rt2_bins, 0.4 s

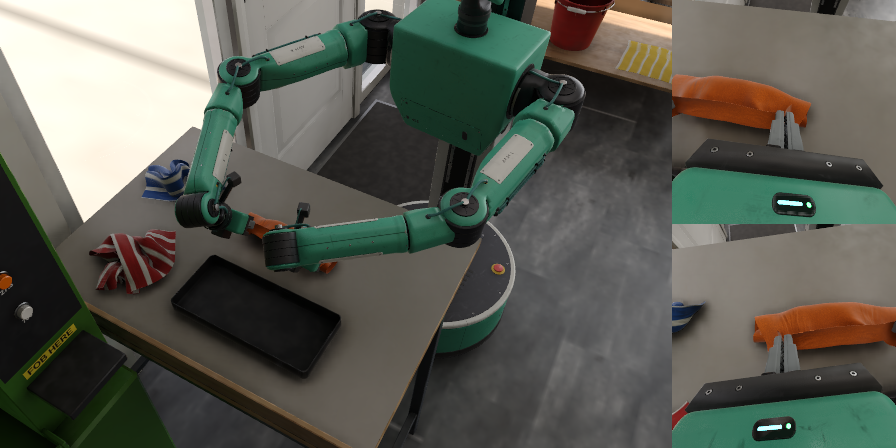R 636 -238 869, -63 0 -77, -11 99 10, 2. L 615 -61 867, -62 -16 -77, -12 99 -11, 2. Base. Camera 1279 500 1941, -54 -39 -75, -59 80 0

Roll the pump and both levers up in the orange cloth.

0 138 128 112 127 131 128 245 137 130 112 127 131 126 249 128 128 128
